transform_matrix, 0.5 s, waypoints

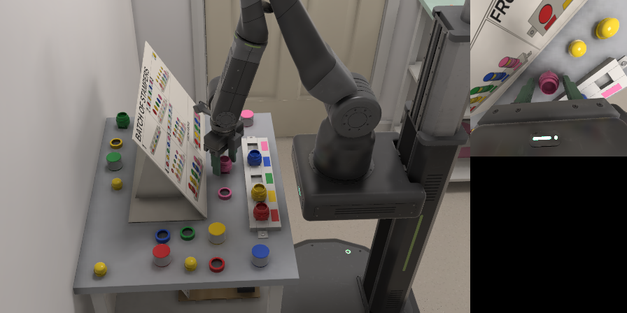R 360 -53 25, 0 0 -100, -64 -77 0, 58. Base. Camera 385 1047 1013, -4 -75 -66, -100 5 0
matrix: 0.769 -0.640 -0.003 0.360 -0.640 -0.769 0.001 -0.053 -0.003 0.001 -1.000 0.025; gripper: 0.058
base: 0.000 0.000 0.000

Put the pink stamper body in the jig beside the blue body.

gripper: 0.033
